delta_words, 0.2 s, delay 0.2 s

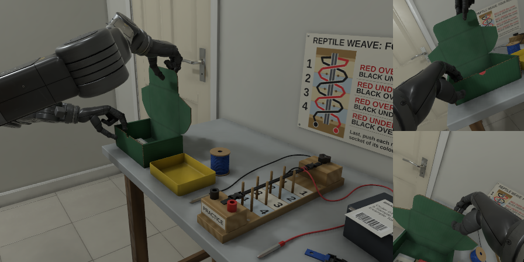R -90 180 1015, 15 89 42, 76 -38 52, 26, tips 15 26 124, 24 68 125, 6 68 125, -10 40 66, -21 39 60. L -262 377 1033, 64 77 2, -68 57 -46, 26, tips 15 -26 124, 23 -67 125, 7 -68 126, -10 -40 66, -22 -39 60. Base. Camera 440, 0 34 94, 100 1 0

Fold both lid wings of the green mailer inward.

R away 1 close 12t500506500i500492500m500493500r500500501l501500500 L right 0 close 14t500494500i500508500m500510500r500500500l501500500 B500500500
